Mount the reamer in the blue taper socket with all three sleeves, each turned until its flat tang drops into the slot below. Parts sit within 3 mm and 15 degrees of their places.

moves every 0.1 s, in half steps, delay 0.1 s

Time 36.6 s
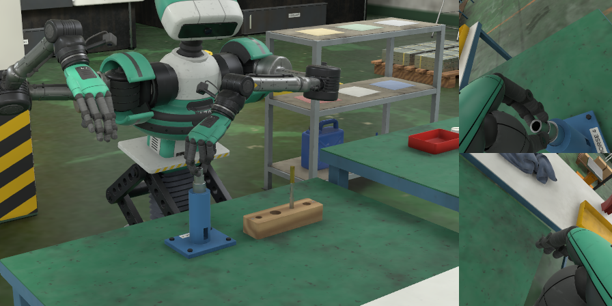C517 R431607641499600500561501421096t515488623i521606624m504606625r487607622l472604602e366603710 L484644682495600502567502574012t515468625i524442626m505440625r490458556l478458551e564607757

Lt500502500i500497500m500497500
Lt500508500i500489500m500491500r500500503l500501503
Lt500506500i499491500m501490500r500501504
Lm501494500r500502508l501502506
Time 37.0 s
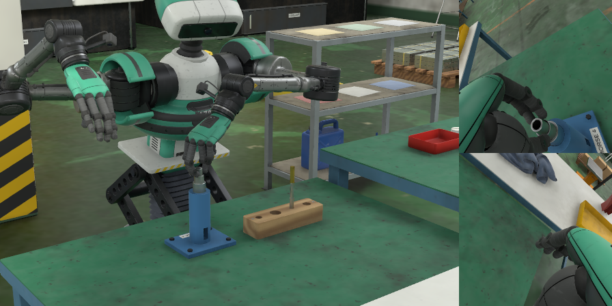C517 R431607641499600500561501421096t515488623i521606624m504606625r487607622l472604602e366603710 L484644682495600502567502574026t515474625i524433626m506432625r490458558l478459553e564607757

Lm501499500l501501503
L500496500500498500500m500502500
L500488500500496500500r500500502l500500502
L502476502500494498500r500500502
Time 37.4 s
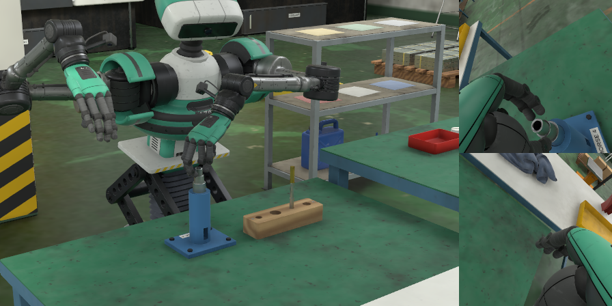C517 R431607641499600500561501421096t515488623i521606624m504606625r487607622l472604602e366603710 L484642682495600502566502576028t514475625i523431626m506432625r490460565l478460557e564607757

L514460510500490498500
L531452519500486498500l500500502
L556462532500486498500
L578474542500486498500e556482560
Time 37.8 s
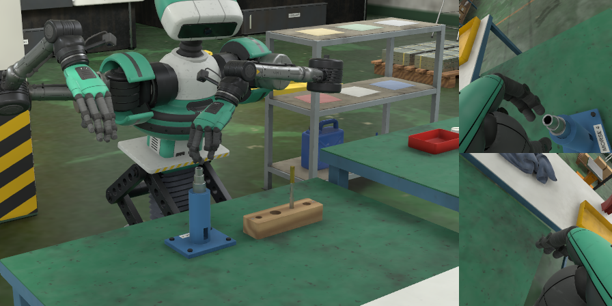C517 R431607641500600500561501421096t515488623i521606624m504606625r487607622l472604602e366603710 L491635686496600500559502581028t515475625i523431626m506432625r490460566l478460559e569602762

L589486549500486498500l501501501
L591492550502486498500
L591498550502488498500
L591502550502488498500
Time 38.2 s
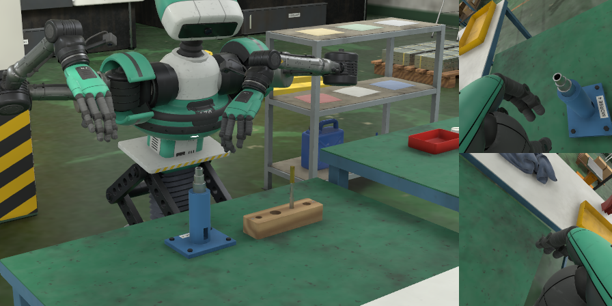C517 R431607641499600500561501421096t515488623i521606624m504606625r487607622l472604602e366603710 L513632698497600499549502587028t515475625i523431626m506432625r490460566l479461560e581602778

L591506548502486498500e540506585
L589512549502486498500e534506588
L589516549502486498500e528512589
L584522547502486498500e519514584
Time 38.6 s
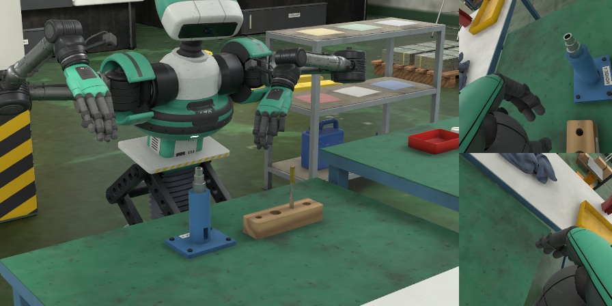C517 R431607641499600500561501421096t515488623i521606624m504606625r487607622l472604602e366603710 L532635709499600500539501592028t515475625i523431626m506432625r490460566l479461560e589604798

L571528539502486498500
L553536530502488498500
L529536518502490498500
L511528506500492498500
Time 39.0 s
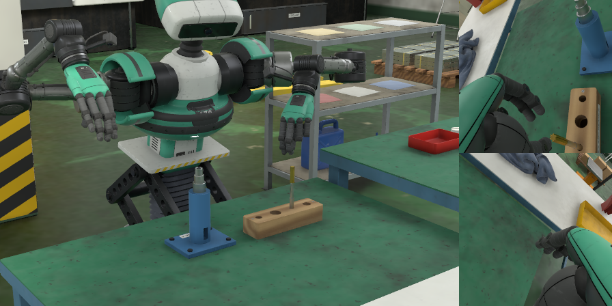C517 R431607641499600500561501421096t515488623i521606624m504606625r487607622l472604602e366603710 L542642715500600500532500595028t515475625i523431626m506432625r490460566l479461560e590607810

L502516500
L500504500500498500500
hold
hold
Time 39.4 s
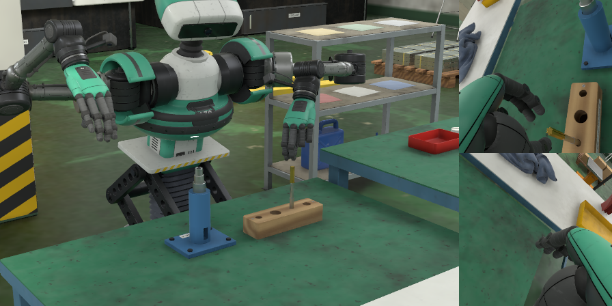C517 R431607641499600500561501421096t515488623i521606624m504606625r487607622l472604602e366603710 L542644715500600500529500596028t515475625i523431626m506432625r490460566l479461560e591608811

L502510498
L504524497502500500500
L502532498
L500532500
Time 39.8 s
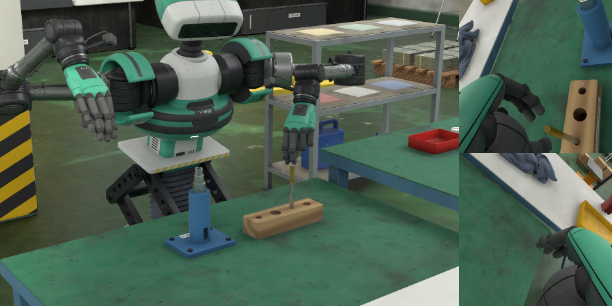C517 R431607641499600500561501421096t515488623i521606624m504606625r487607622l472604602e366603710 L542648715500600501529499596028t515475625i523431626m506432625r490460566l479461560e591610811

L500526500
L500522500t500496500i500505499m500502500
L500514500t500494500i500507499m500505500
hold
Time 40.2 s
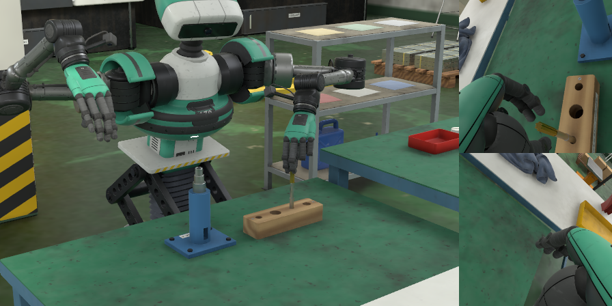C517 R431607641499600500561501421096t515488623i521606624m504606625r487607622l472604602e366603710 L542653714500600501529499596022t515472625i523435625m506434625r490460566l479461560e591612811

Lt500495500i500505500m500505500
L500500500t500495500i500504500m500505500
Lt500495500i500504500m500505500
Lt500495500i500504500m500505500
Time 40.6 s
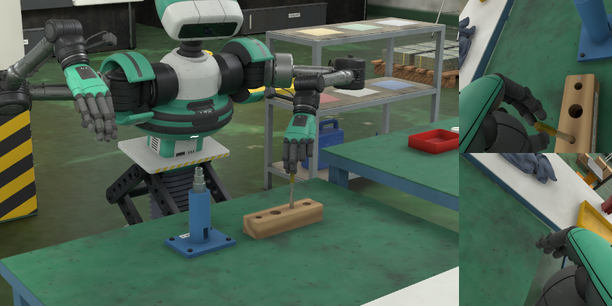C517 R431607641499600500561501421096t515488623i521606624m504606625r487607622l472604602e366603710 L543653714500600501529499596009t515465625i523442625m506441625r490460566l479461560e591612811

Lt500495500i500504500m500505500
Lt500494500i500505500m500505500
Lt500500499i500499500m500505500
Lt501495498i500502499m500501499
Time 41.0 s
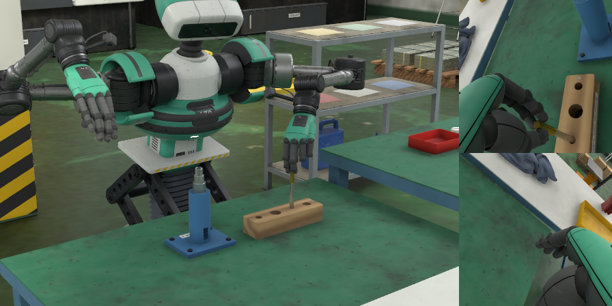C517 R431607641499600500561501421096t515488623i521606624m504606625r487607622l472604602e366603710 L542653714500600501529499596005t515464625i524443626m506445626r490460566l479461560e591612811

Lt501490496i499504498m500502498r500499498l500499498
Lt501489497r500500497l501500497
L500498502m500503498
L500488502i499505498r500500497l501500497
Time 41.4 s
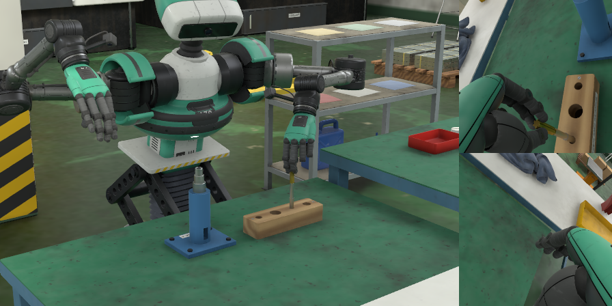C517 R431607641499600500561501421096t515488623i521606624m504606625r487607622l472604602e366603710 L543653715500600501529499596003t515462624i524443625m506444625r490460563l479461557e591612811

L500476500r500500497
L500456500r500500497l500500498
L500438500r500500497l500500498e499470494
L498430500t501490497i498506498m500504498l500500498
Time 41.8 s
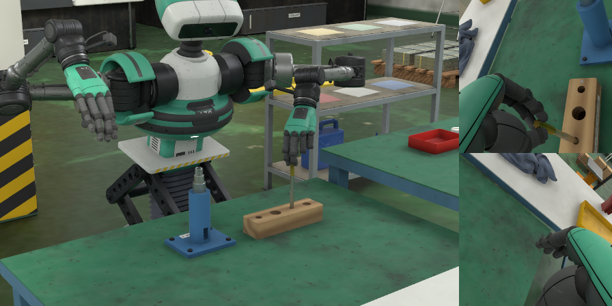C517 R431607641499600500561501421096t515488623i521606624m504606625r487607622l472604602e366603710 L543645715500600500529500596003t515462624i524443625m506444625r490460560l479461555e591608811

L498434502t501489496m500505498r500499497l500499498
L500450502i498507498l500499498
L502468500
L500484500m499505498r499499499l500499499
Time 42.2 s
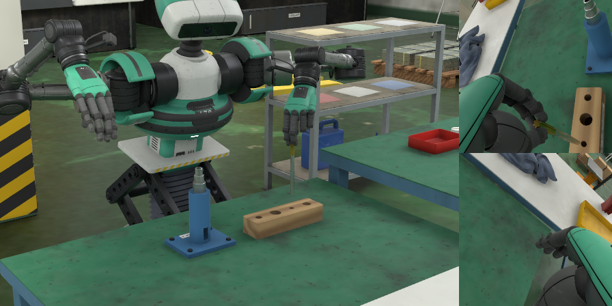C517 R431607641499600500561501421096t515488623i521606624m504606625r487607622l472604602e366603710 L543634715500600500529500596003t515462624i524443626m507445625r490459558l479460552e590604809

hold
hold
Lm500504498r500499499l500499499
hold
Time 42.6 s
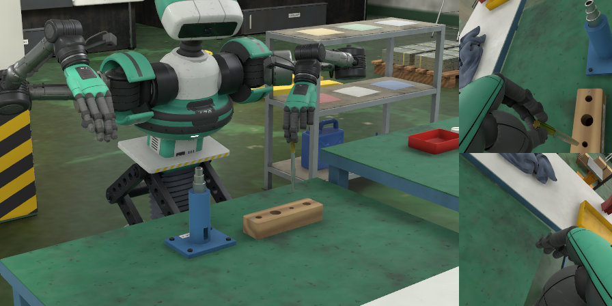C517 R431607641499600500561501421096t515488623i521606624m504606625r487607622l472604602e366603710 L542633715500600500529499596003t515462624i524443626m506445625r490459557l478459552e590604809

hold
L500500500
hold
hold
hold
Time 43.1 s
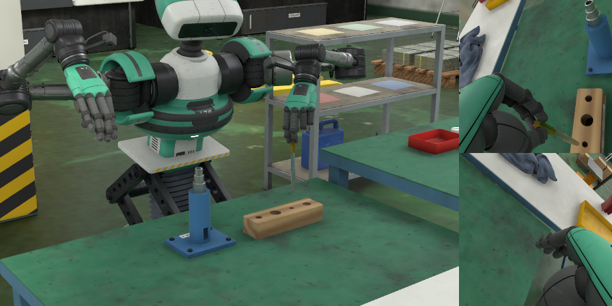C517 R431607641499600500561501421096t515488623i521606624m504606625r487607622l472604602e366603710 L542633715500600501529499596003t515462624i524443626m506445625r490458556l478458551e590604809

L493494495500506500500
L484488490500514500500
L471480484498520502500
L460474478498524502500
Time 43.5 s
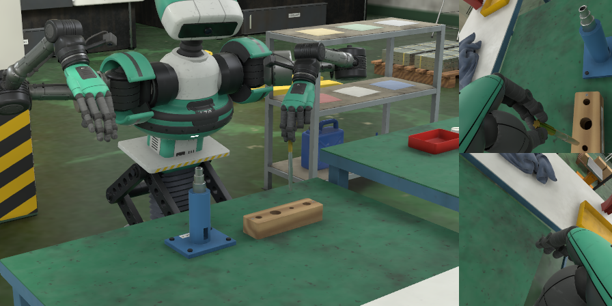C517 R431607641499600500561501421096t515488623i521606624m504606625r487607622l472604602e366603710 L538630712499600500540500592003t515462624i524443626m506445625r490458556l478458551e590604805

L445464470498526502500
L434456464498526502500e480476426
L422452458498526502500e473470419
L416448457500526502500
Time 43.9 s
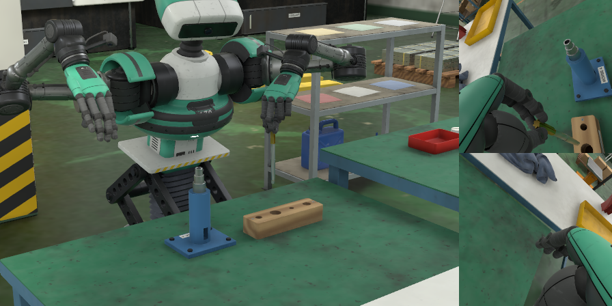C517 R431607641499600500561501421096t515488623i521606624m504606625r487607622l472604602e366603710 L525622705498600500556501583003t515462624i524443626m506445625r490458556l478458551e586600790

L414446455498524502500
L414446455498524502500
L414450455498526502500
L414450453498526502500e433474423
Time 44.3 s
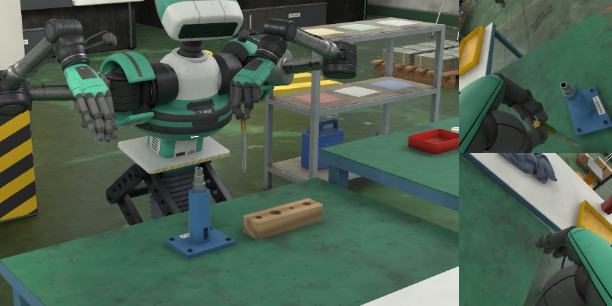C517 R431607641499600500561501421096t515488623i521606624m504606625r487607622l472604602e366603710 L506611694497600500571502571003t515462624i524443626m506445625r490458556l478458551e575594770

L418456456498526502500e431474432
L425460461496526503500e430476440
L438472467498524502500
L451480473498524502500
